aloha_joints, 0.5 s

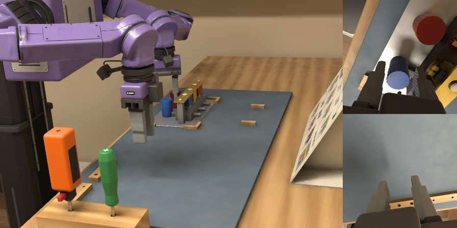R joints 128 83 50 115 -54 -104 66, 430 -390 127, 0 0 -100, -6 -100 0, 35. L joints 62 28 104 121 -66 -127 -123, 356 32 67, 0 0 -100, 97 26 0, 43. Torso joints 741. Base. Camera 807 -1419 558, -27 90 -34, 96 27 -7
[1.088, 0.494, 1.807, 2.105, -1.155, -2.224, -2.140, 0.46, 2.237, 1.457, 0.868, 2.002, -0.950, -1.818, 1.149, 0.37, 0.741, 0.000, 0.000, 0.000]

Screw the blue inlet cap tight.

[1.264, 0.489, 1.649, 2.102, -1.166, -2.022, -0.858, 0.42, 2.238, 1.459, 0.869, 2.002, -0.948, -1.822, 1.149, 0.37, 0.741, 0.000, 0.000, 0.000]
